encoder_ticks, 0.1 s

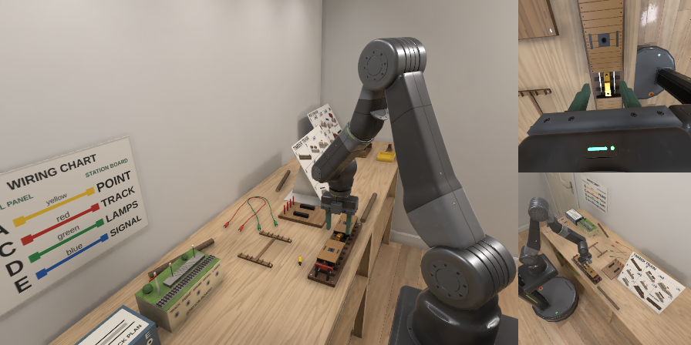R joints 31 37 102 0 41 59, 386 -270 84, 0 0 -100, -100 -1 0, 54. Torso joints 479. Base. Camera 149 589 651, 49 -79 -38, -86 -51 -6
2398,2471,3208,2048,2514,2715,54,479,0,0,2048

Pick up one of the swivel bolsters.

2415,2499,3112,2048,2583,2697,79,479,0,0,2048
